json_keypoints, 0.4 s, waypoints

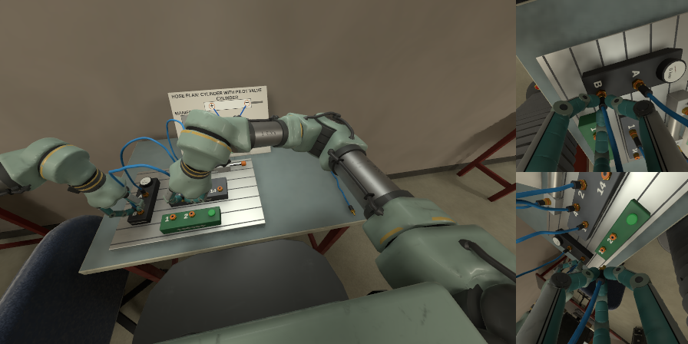R 385 135 206, 21 45 -87, -97 -3 -25, 8, tips 0 -13 146, 10 5 146, -11 6 146. L 449 329 96, 10 -9 -99, 96 27 8, 12, tips 0 14 146, 11 -6 146, -14 -8 146. Base. Head -10 48. Camera 104 -11 581, 66 -12 -75, -17 -98 0
{"right": {"points": [360.1, 80.2, 309.8, 398.5, 135.0, 209.3, 371.2, 134.1, 202.3], "thumb": [0.0, -12.6, 146.1], "index": [10.5, 5.5, 146.5], "middle": [-10.5, 5.6, 146.5]}, "left": {"points": [436.8, 339.2, 214.9, 464.8, 333.0, 97.3, 433.7, 324.4, 94.7], "thumb": [0.0, 13.7, 146.3], "index": [11.2, -6.1, 146.1], "middle": [-13.8, -8.3, 146.1]}, "base": [0.0, 0.0, 0.000], "head": [-0.175, 0.838]}

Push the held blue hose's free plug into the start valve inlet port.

{"right": {"points": [358.9, 96.2, 306.4, 394.5, 145.2, 202.4, 375.0, 145.8, 197.9], "thumb": [0.0, -1.4, 140.2], "index": [-1.8, -5.2, 137.4], "middle": [2.6, -2.1, 139.1]}, "left": {"points": [399.0, 385.2, 279.0, 442.1, 383.0, 162.6, 380.8, 365.9, 157.7], "thumb": [0.0, 30.4, 145.9], "index": [26.1, -14.5, 145.9], "middle": [-26.0, -14.6, 146.4]}, "base": [0.5, 0.1, 0.000]}
